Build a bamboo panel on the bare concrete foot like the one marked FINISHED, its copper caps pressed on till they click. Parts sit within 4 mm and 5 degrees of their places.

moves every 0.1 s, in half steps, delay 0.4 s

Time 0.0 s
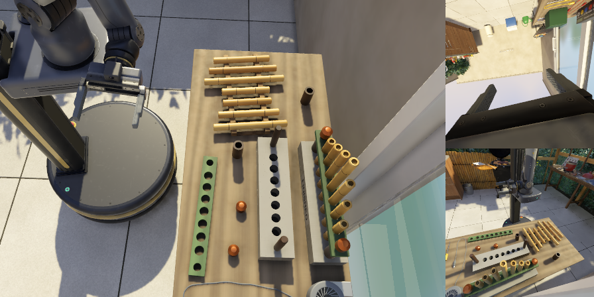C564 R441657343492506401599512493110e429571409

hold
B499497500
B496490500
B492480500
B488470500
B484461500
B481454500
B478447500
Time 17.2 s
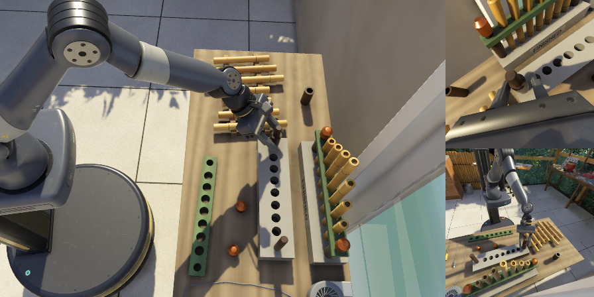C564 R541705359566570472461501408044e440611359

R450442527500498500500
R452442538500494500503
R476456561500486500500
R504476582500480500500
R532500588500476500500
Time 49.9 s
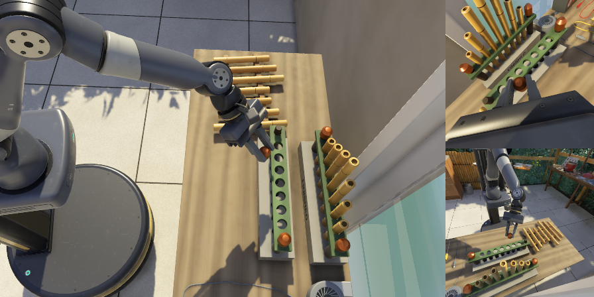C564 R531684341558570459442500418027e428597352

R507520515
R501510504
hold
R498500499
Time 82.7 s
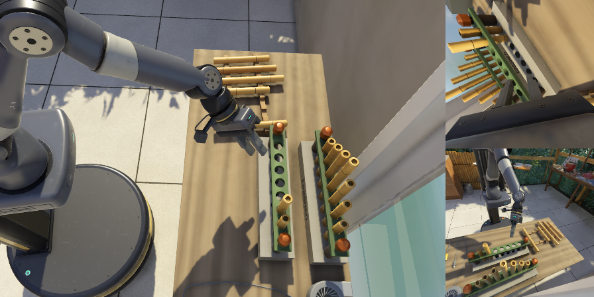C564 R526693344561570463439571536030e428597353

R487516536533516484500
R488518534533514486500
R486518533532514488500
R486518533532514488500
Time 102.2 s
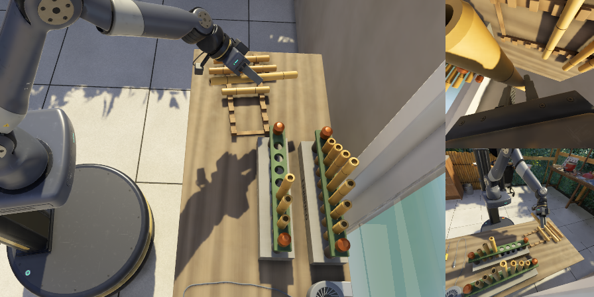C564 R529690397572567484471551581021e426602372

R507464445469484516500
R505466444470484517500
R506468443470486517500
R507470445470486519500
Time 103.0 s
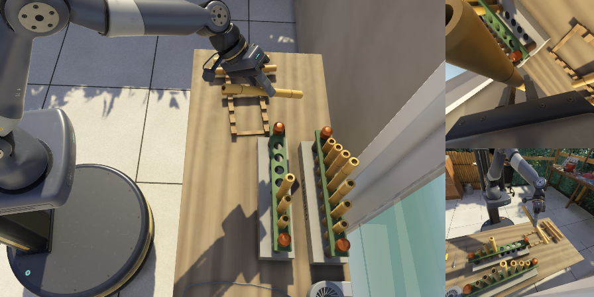C564 R532674374562570465443571541021e425598364

R507478445475484523500
R505478444476484525500
R506480443478482526500
R505484444480482527500
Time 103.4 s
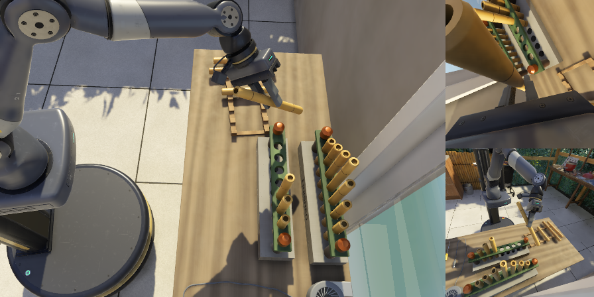C564 R534669362555572457428566519021e427598361

R506484443480482527500
R505486444480484527500
R505488444481482529500
R505490444483482530500
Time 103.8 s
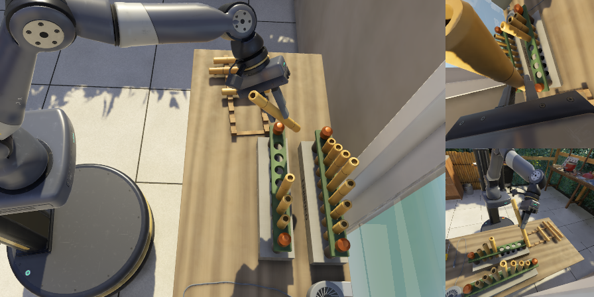C564 R535665350547573451415553498021e430599357

R505490444483482528500
R504494446485482529500
R502498452488484528500
R502504458490486522500
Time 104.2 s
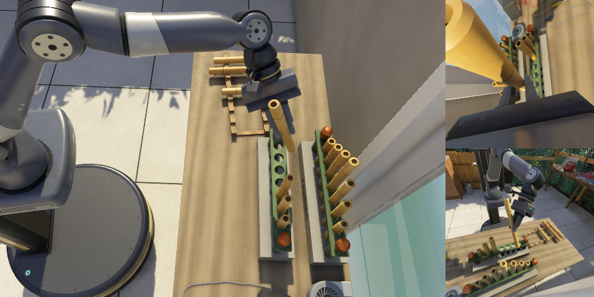C564 R537662338538575445407532480021e434602354

R502510471493490514500
R500516483497496509500
R498512493499498504500
hold
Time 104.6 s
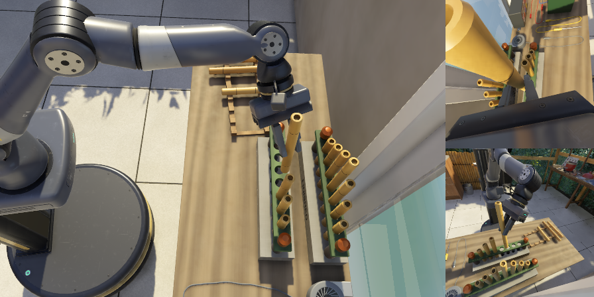C564 R538661327529576441406509466021e438607350

R498498499
hold
hold
hold
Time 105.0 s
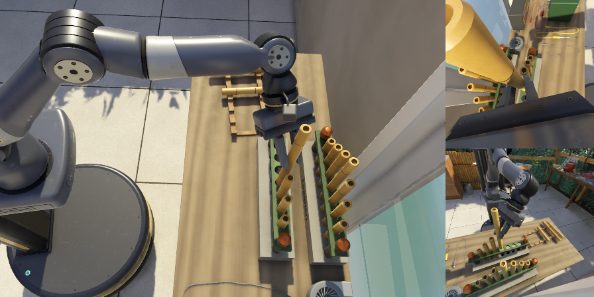C564 R539664323526576440408500461021e441609349

R497506501
R499514502
R500518500
R498522499
R498536499
R498550499
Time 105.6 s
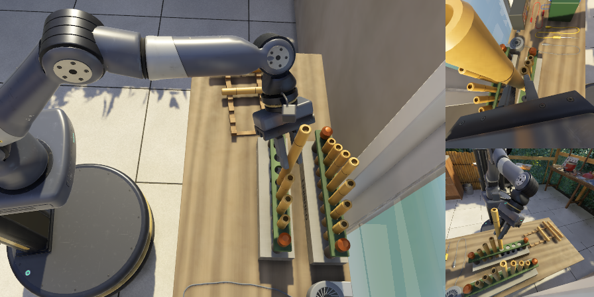C564 R539665323526576440408501461021e441609349

R498558499
R496558499
R496550499
R498536499502498501500
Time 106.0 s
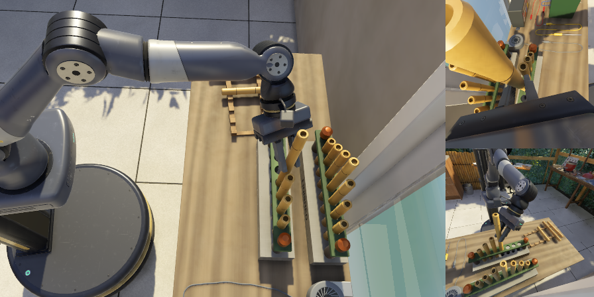C564 R539671323526576440408501461021e442610349

R498532499
R498536499500500500500
R498532499
R498520499
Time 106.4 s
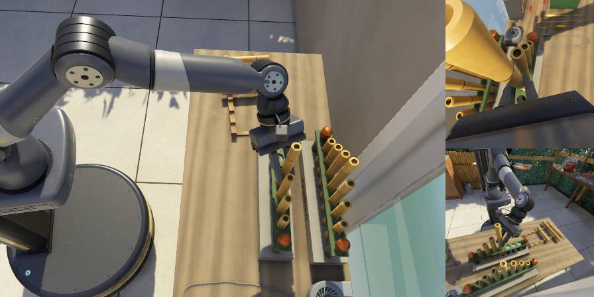C564 R539683323526576440408501461021e444613349

R498510499
hold
hold
hold
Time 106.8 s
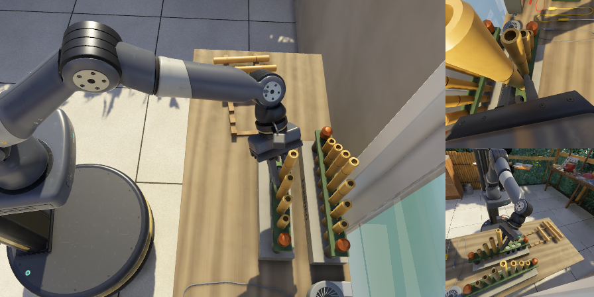C564 R539691323526576440408500461021e446616349

hold
R498498499500500500510
hold
hold
hold
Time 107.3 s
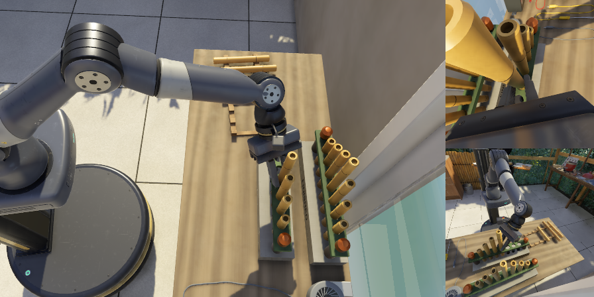C564 R539692323526576441408501461021e446616349

hold
hold
hold
hold
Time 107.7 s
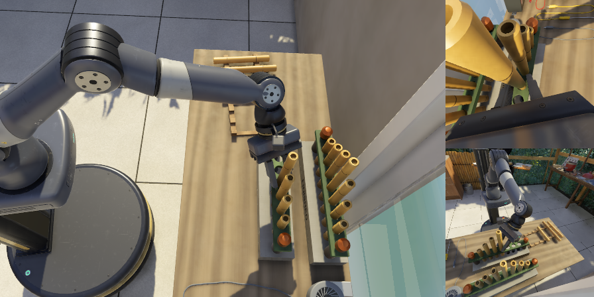C564 R539692323526576441408501461031e446616349

hold
hold
hold
hold
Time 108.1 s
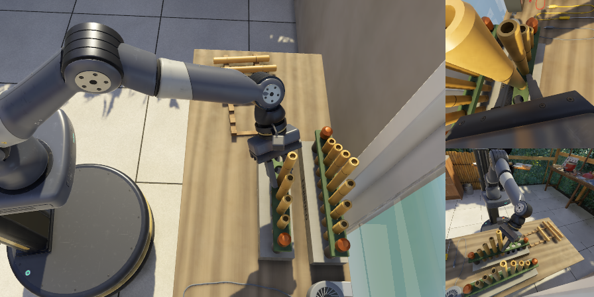C564 R539692323526576441408501461031e446616349

R489474517
R482450538
R475440557503504492500
R474450565505510485500
R477468564508514477500
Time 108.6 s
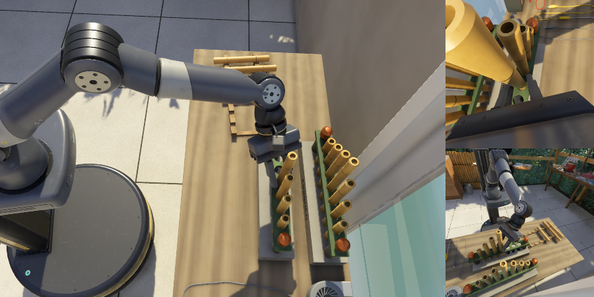C564 R539692323526576441408501461031e446616349

R481490559512516472500
R484502556515518469500
R485506554517518470500
R485508554517518470500
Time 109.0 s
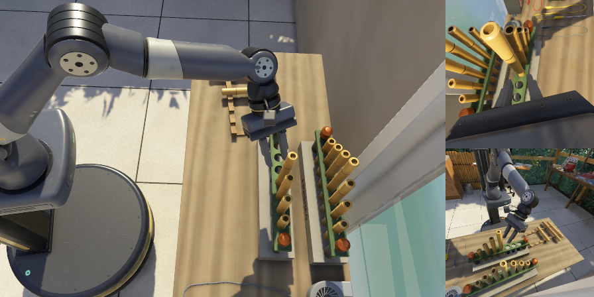C564 R535681334528576441407506464031e440609354

R485510554519518471500
R485510554521518471500
R485510552521518471500
R485512552521518471500
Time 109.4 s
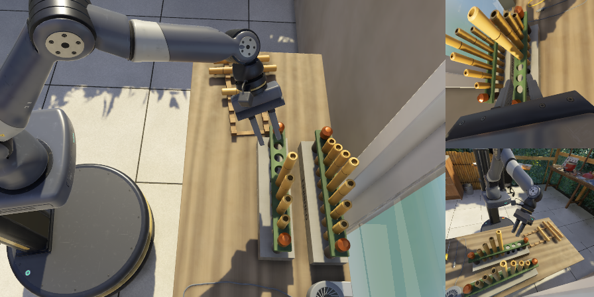C564 R531681347537575445407530478031e435605359

R485512554523518472500
R483512553524516475500
R483512553526516475500
R485514552528516476500
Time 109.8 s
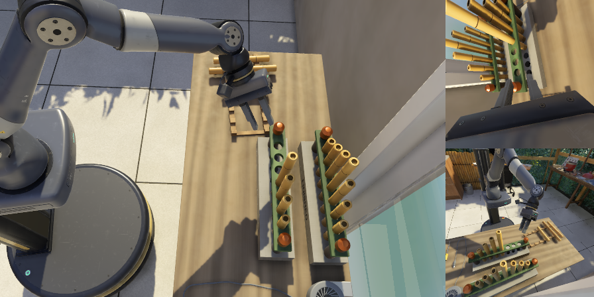C564 R528684359546573450414551495031e431602363

R485516552528516476500
R485518552529516479500
R485518554531516479500
R485518554531516479500
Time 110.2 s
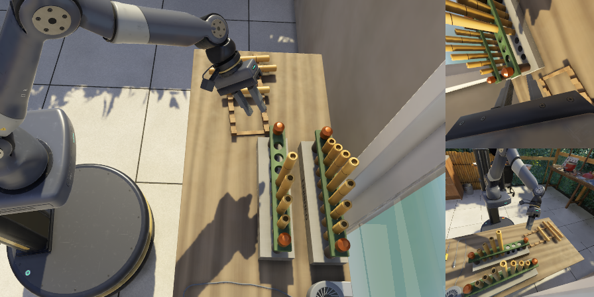C564 R525687371555571456427566516031e428601367

R483518553530516481500
R484520551531516484500
R485522552533514484500
R485520552533514484500
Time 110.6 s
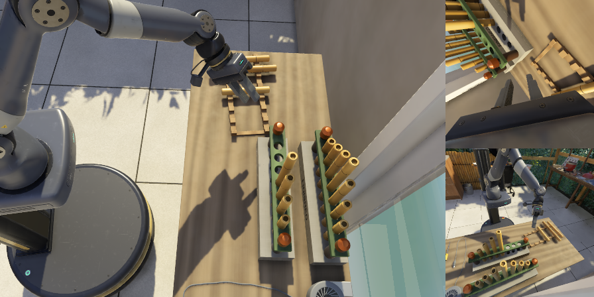C564 R523691383562570465442571539031e426601371

R484520551533514484500
R484522551534514487500
R485524552536514488500
R485524554536514489500
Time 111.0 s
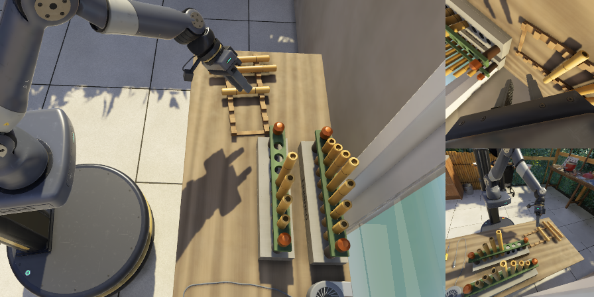C564 R520695395567569474456566561031e425602375

R484524551535514491500
R484526551537514492500
R484526550537514492500
R484526551538512495500
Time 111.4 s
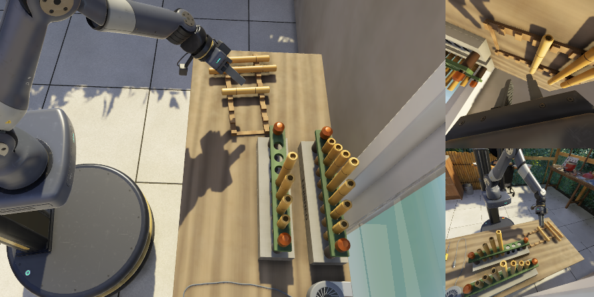C564 R517700406572567484470552580031e424604380

R484528551537512496500
R486524546533512497500
R486520538529508498500
R490514526522506499500
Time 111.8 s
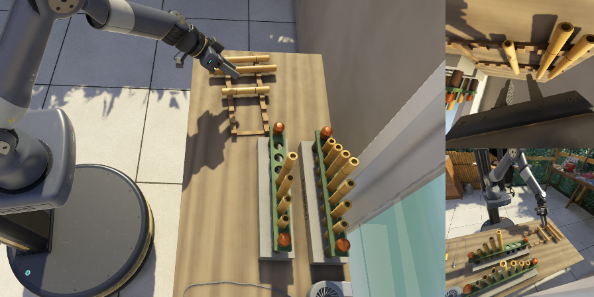C564 R513706418575565494482530594031e424607384

R494510517515504501500
hold
hold
hold
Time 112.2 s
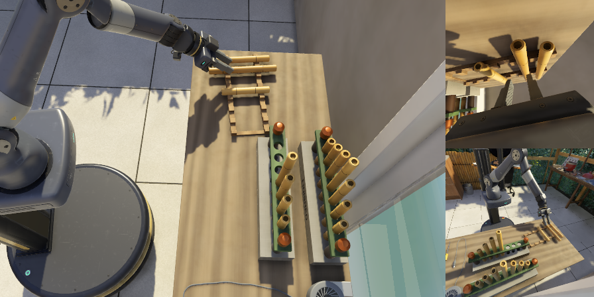C564 R510712428577564504490506599031e424611389

hold
R498498499
hold
hold
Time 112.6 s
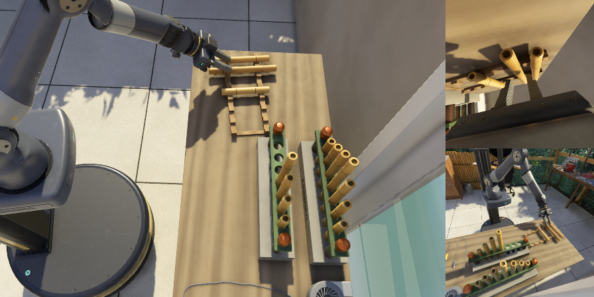C564 R510713431576564507491500600031e425612390

hold
R516512497
R534526500
R540532502
R533526501503500499500
R523518500
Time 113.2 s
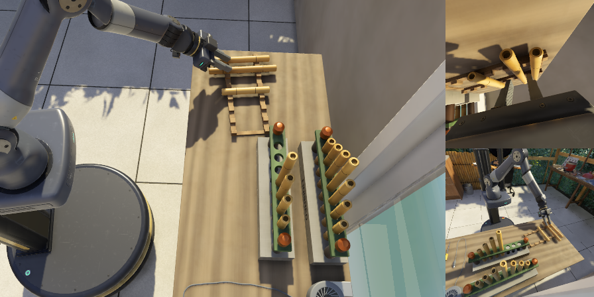C564 R510714431577564507491500600031e425612390

R515512499
hold
hold
hold
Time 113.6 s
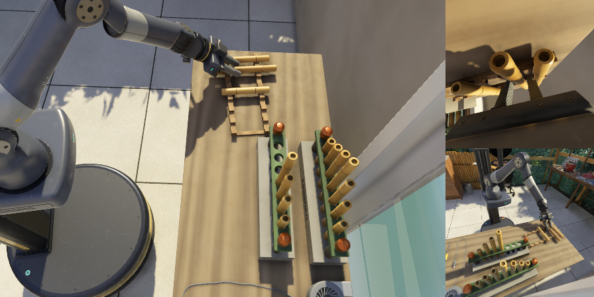C564 R518720432577564507492499600031e430619391

R499498497500502500469
hold
R499498497500500500500
hold
hold
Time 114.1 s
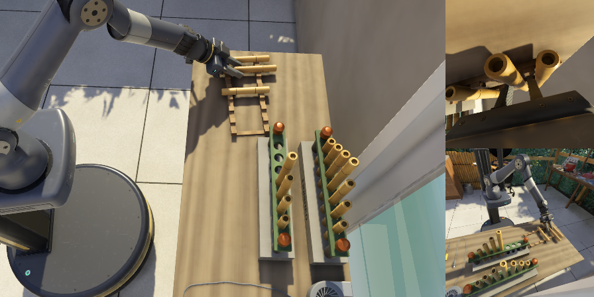C564 R519721432577564507491499600031e431621392

hold
R499466496498500499500
R501434492494498500500
R502418477487494502500
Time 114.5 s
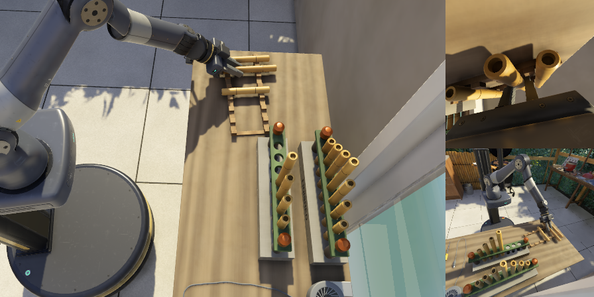C564 R519722432577564507492499600021e431621392

R505420462478492501500
R509426452470490502500
R510432448465490502500
R511436446464488504500
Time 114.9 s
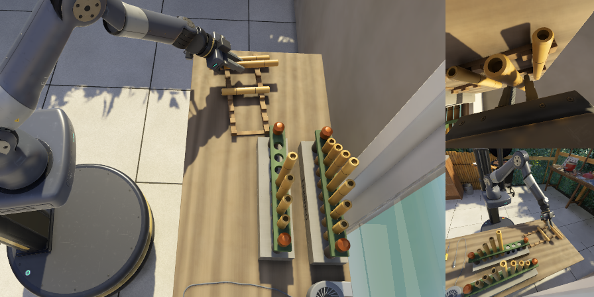C564 R520713430577564505491503600020e430617390

R512440443464488506500
R512442443464486506500
R510444444464486506500
R510446442465486509500
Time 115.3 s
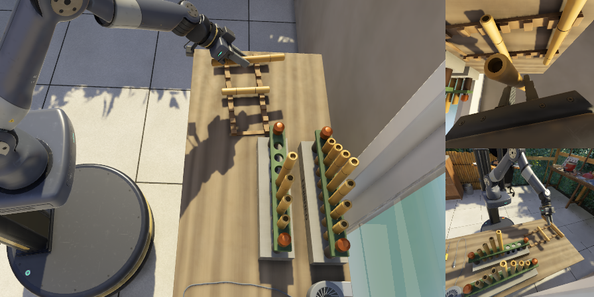C564 R522697420575565496483525595020e426608383

R512448443464486511500
R511452445466486511500
R510454444466486513500
R510456442467486514500
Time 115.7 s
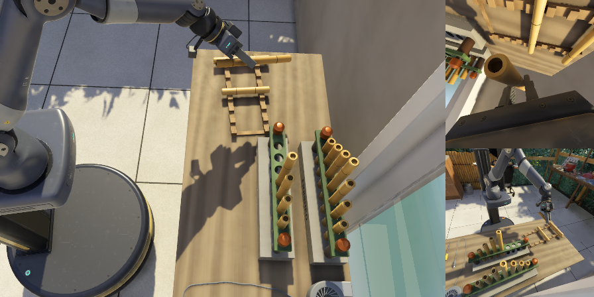C564 R524686408573567486472548583020e423602377

R510460444469486516500
R510462444469486516500
R510464442469486516500
R508466441470484519500
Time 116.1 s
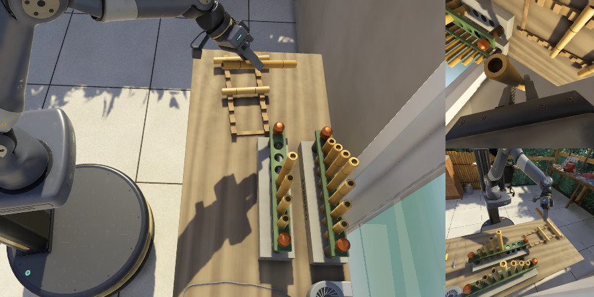C564 R527676396568569476459564565020e422599372

R508468441470484519500
R508472443472484520500
R510474444471484521500
R510478442473484522500
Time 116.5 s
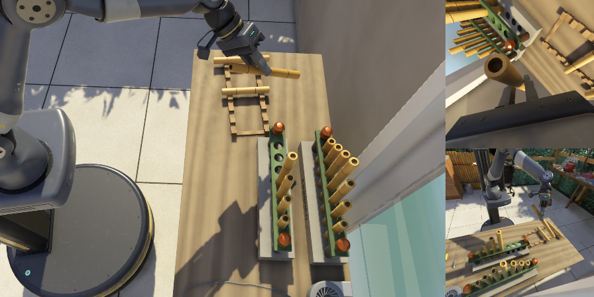C564 R529668384563570466445570544020e422597368

R510480444475484523500
R508482443474484525500
R508484441476484525500
R508488441478484526500
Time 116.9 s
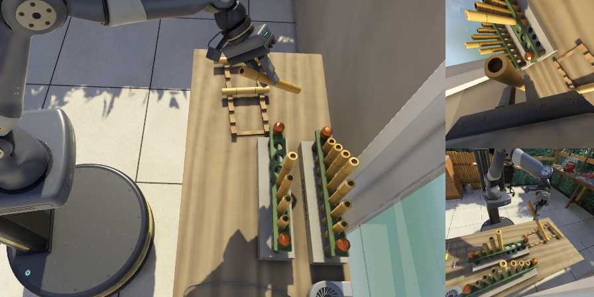C564 R531662372556572458430568522020e424597365

R510490444478482526500
R510492444480482527500
R508494443482482527500
R508500441481482529500
